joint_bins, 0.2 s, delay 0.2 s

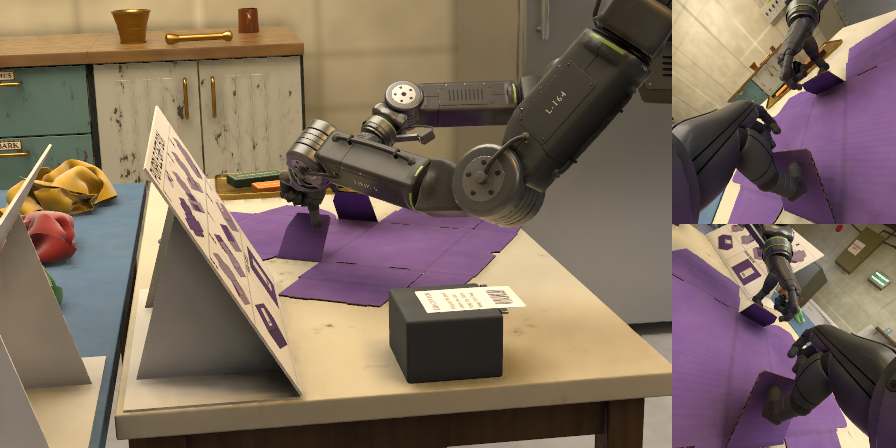R joints 42 22 -41 66 86 -51 -58, 610 -68 57, 14 31 -94, 40 85 34, 29, tips 15 11 91, 13 68 91, 5 36 63, -9 34 55, -18 32 50. L joints 32 14 -23 73 62 -55 -48, 614 68 58, 19 -28 -94, -54 77 -34, 29, tips 16 -10 91, 13 -67 91, 5 -37 63, -8 -33 55, -18 -33 50. Torso joints 687. Base. Camera -104 1609 497, 39 -89 -26, -92 -39 -3

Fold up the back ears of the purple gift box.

124 121 133 118 135 131 111 96 127 128 128 128 128 128 128 128 128 128 128 128 128 128 128 128 127 122 118 142 140 115 97 128 128 128 128 128 128 128 128 128 128 128 128 128 128 128 128 128 128 128
